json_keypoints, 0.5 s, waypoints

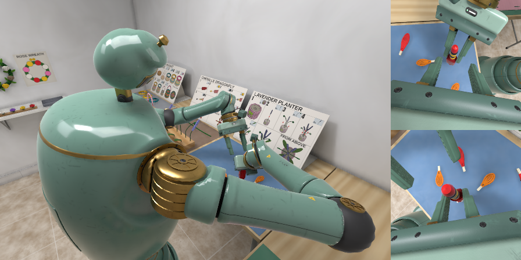R 466 -106 123, 34 49 -80, 83 -56 0, 26. L 472 -64 186, -17 -59 -79, -95 32 -4, 53. Base. Camera -70 -494 688, 52 68 -51, 79 -61 -2
{"right": {"points": [425.2, -165.1, 219.3, 446.5, -93.1, 122.9, 484.5, -119.0, 122.9]}, "left": {"points": [492.3, 7.1, 280.5, 437.4, -52.7, 184.9, 506.2, -75.8, 187.5]}, "base": [0.0, 0.0, 0.000]}

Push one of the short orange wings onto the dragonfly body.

{"right": {"points": [423.7, -165.2, 218.7, 447.0, -93.5, 122.7, 484.0, -119.1, 123.1]}, "left": {"points": [474.9, -1.6, 203.1, 436.3, -1.2, 83.9, 495.0, -42.5, 86.4]}, "base": [0.1, -0.6, 0.001]}
